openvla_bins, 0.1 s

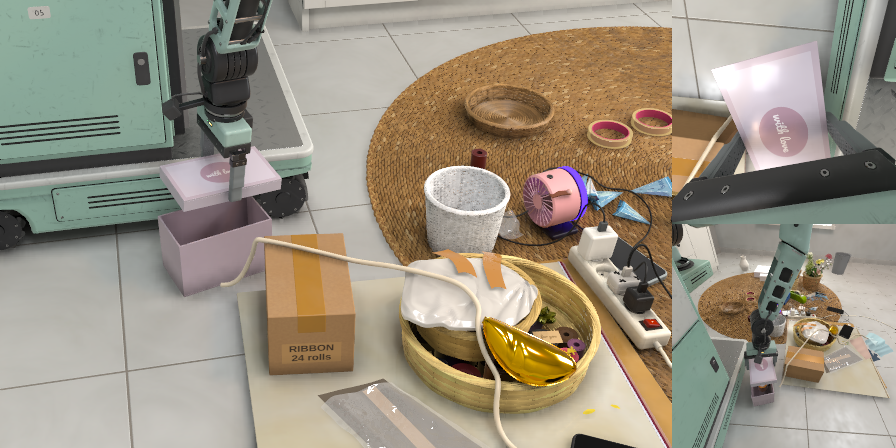R -192 -82 1592, -12 79 61, -49 -58 65, 103. Camera 1072, 2 -81 -59

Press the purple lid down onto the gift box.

127 137 134 128 128 128 235
